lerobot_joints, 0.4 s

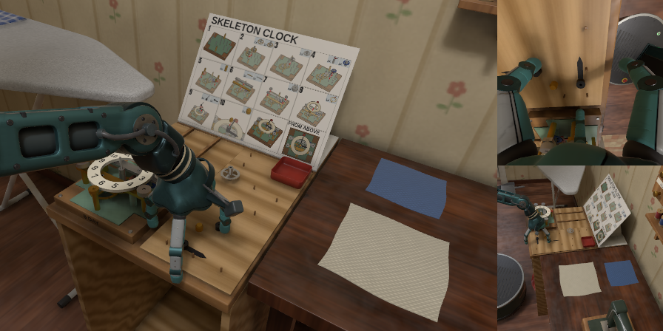R joints -9 -4 80 -21 -39 -148, 401 24 786, 0 0 -100, -98 20 0, 129, tips 0 -74 153, 64 37 153, -62 36 153. Torso joints 824. Base. Camera 169 -355 1263, 56 59 -58, 76 -64 9
{"j1.pos": -8.6, "j2.pos": -4.3, "j3.pos": 79.8, "j4.pos": -20.6, "j5.pos": -39.1, "j6.pos": -147.9, "grip.pos": 88, "thumb_x.pos": 0.0, "thumb_y.pos": -73.9, "thumb_z.pos": 152.8, "index_x.pos": 63.7, "index_y.pos": 36.8, "index_z.pos": 152.9, "middle_x.pos": -61.9, "middle_y.pos": 35.8, "middle_z.pos": 153.3, "t1.pos": 824.5, "forward.pos": 0.0, "left.pos": 0.0, "turn_left.pos": 0.0}

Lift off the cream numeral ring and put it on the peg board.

{"j1.pos": -9.2, "j2.pos": -6.9, "j3.pos": 95.9, "j4.pos": -16.8, "j5.pos": -52.1, "j6.pos": -153.1, "grip.pos": 91, "thumb_x.pos": 0.0, "thumb_y.pos": -73.9, "thumb_z.pos": 152.8, "index_x.pos": 63.9, "index_y.pos": 37.2, "index_z.pos": 152.9, "middle_x.pos": -66.7, "middle_y.pos": 38.5, "middle_z.pos": 151.5, "t1.pos": 824.5, "forward.pos": -0.1, "left.pos": 0.0, "turn_left.pos": 0.0}
